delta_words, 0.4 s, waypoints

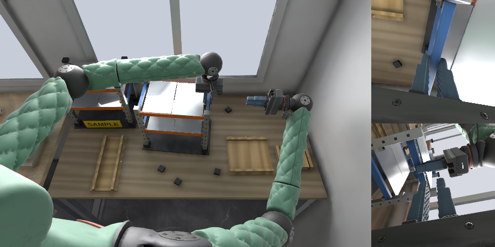R 244 777 680, -99 0 11, 0 -100 0, 13. L 75 818 720, 0 100 0, -99 0 12, 11. Base. Camera 1107, -2 81 59, 100 3 0

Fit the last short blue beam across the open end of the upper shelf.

R left 2 down 13 away 11 tipnear 2 cw 2 tipright 4 open 37 L right 1 tipaway 0 open 15 B500500500
